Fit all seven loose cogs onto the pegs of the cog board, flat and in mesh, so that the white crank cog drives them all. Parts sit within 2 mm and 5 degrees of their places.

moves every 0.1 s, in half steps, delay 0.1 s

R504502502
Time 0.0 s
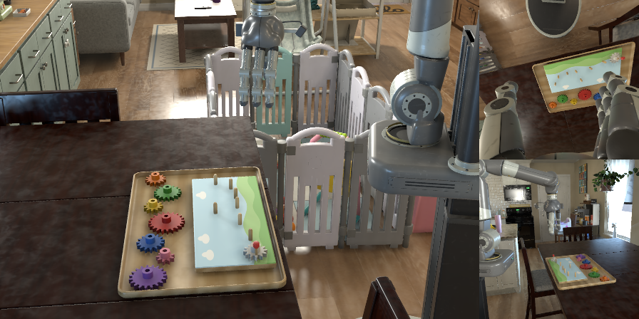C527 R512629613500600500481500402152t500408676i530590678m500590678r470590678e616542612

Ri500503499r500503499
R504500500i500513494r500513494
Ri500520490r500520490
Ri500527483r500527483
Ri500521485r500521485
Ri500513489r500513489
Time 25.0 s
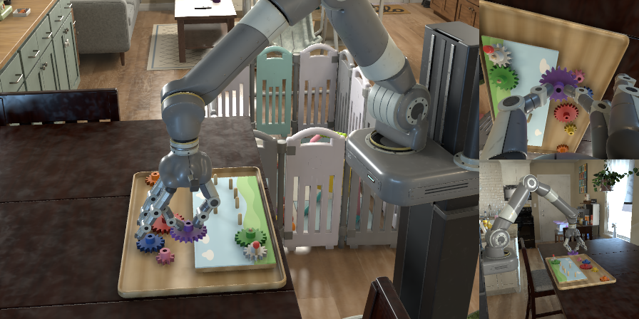C527 R471683547499600499402499478016t500478675i530608670m500518677r470599675e554558582

R579500577
R577500575502502498500
R567504567
R556508554500502498500
R539514536
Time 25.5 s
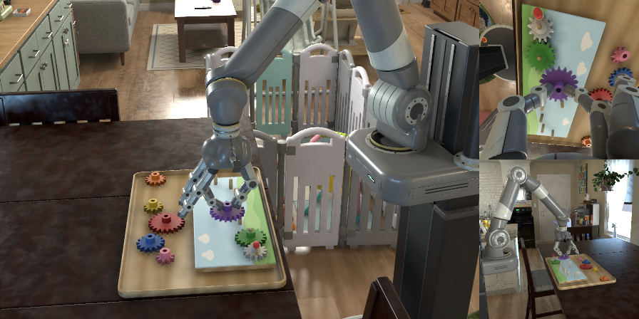C527 R492684567499600500402499479016t500478675i530608670m500518677r470599675e569549593

R523518521
R512514509
R506504502
hold
hold
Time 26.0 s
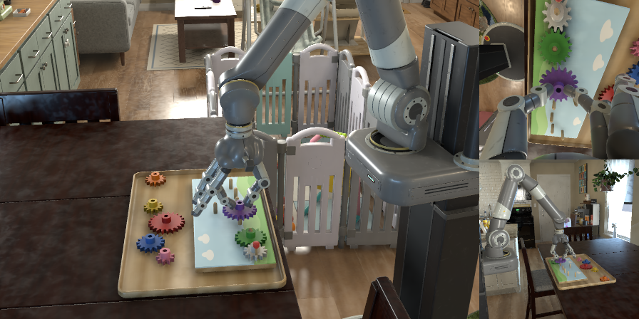C527 R497687573500600500402499480016t500478675i530608670m500518677r470599675e571547595

hold
hold
R504504500500494500500
R504506500500488500500
R502508500
R502508500
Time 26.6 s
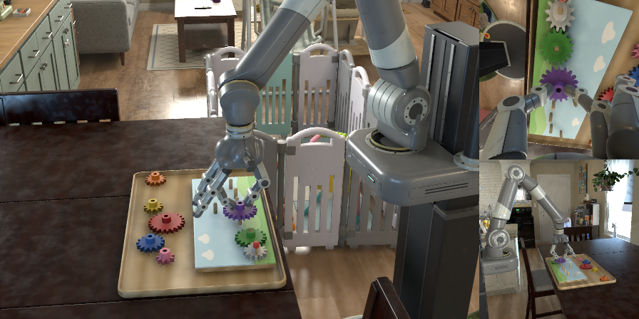C527 R497687573500600500403500476016t500478675i530608670m500518677r470599675e571548595

R504510500
R504510500
R502510500
R502510500
R504510500
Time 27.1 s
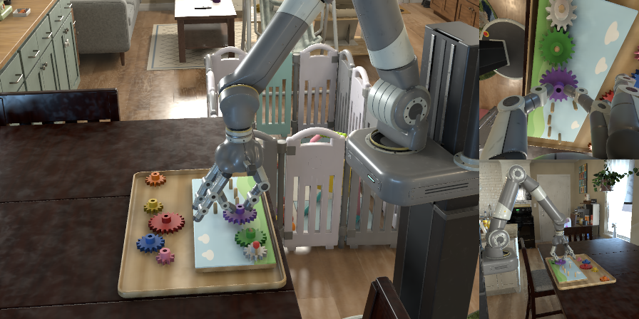C527 R497690573500600500403500475016t500478675i530608670m500518677r470599675e569548594

R504510500
R504508500
R502508500
R502510500
R502510500
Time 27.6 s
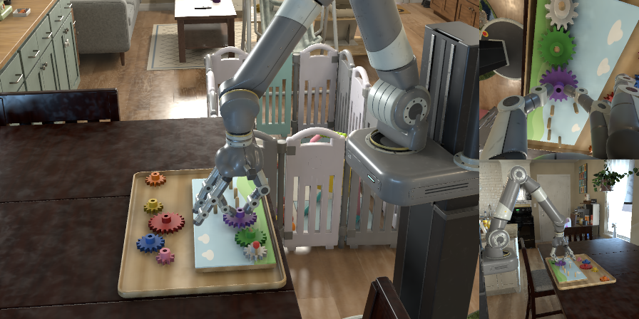C527 R497693573500600500403500475016t500478675i530608670m500518677r470599675e567549594

R504510500
R504510500
R504510500
R502510500
hold
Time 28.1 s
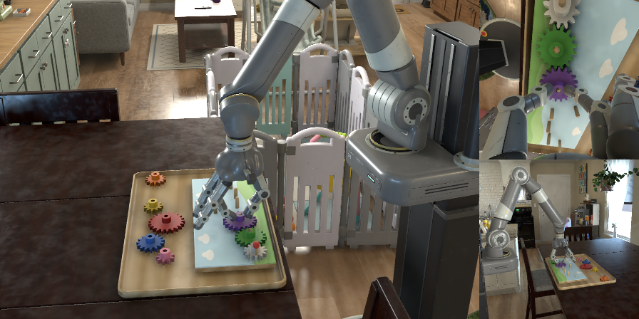C527 R497695573500600500403500475016t500478675i530608670m500518677r470599675e565550593

R504502500
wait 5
Rm500485495
R504500500t500505499m500493498
Rt500499500m500500499
Rt500498500m500501500
Rt500497500m500502500
Rt500497500m500503500
Rt500497500
hold
Rt500498500
